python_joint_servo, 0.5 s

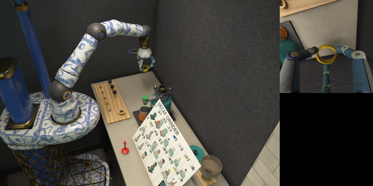R joints -47 45 -14 69 10 67 -30, 507 361 1007, 1 -1 -100, 44 90 0, 54, tips 0 -34 146, 31 18 146, -30 17 146. Torso joints 578. Base. Camera 376 -935 1957, 6 74 -67, 100 -6 2
arm.servo_j([-0.821, 0.787, -0.242, 1.203, 0.171, 1.165, -0.532])
arm.gripper.move(0.054)
arm.move_thumb(0.000, -0.034, 0.146)
arm.move_index(0.031, 0.018, 0.146)
arm.move_middle(-0.030, 0.017, 0.146)
torso.move(0.578)
base.move(0.000, 0.000, 0.000)

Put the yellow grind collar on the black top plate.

arm.servo_j([-0.698, 0.660, -0.328, 1.250, 0.194, 1.262, -0.599])
arm.gripper.move(0.039)
arm.move_thumb(0.000, -0.023, 0.143)
arm.move_index(0.018, 0.011, 0.142)
arm.move_middle(-0.017, 0.009, 0.142)
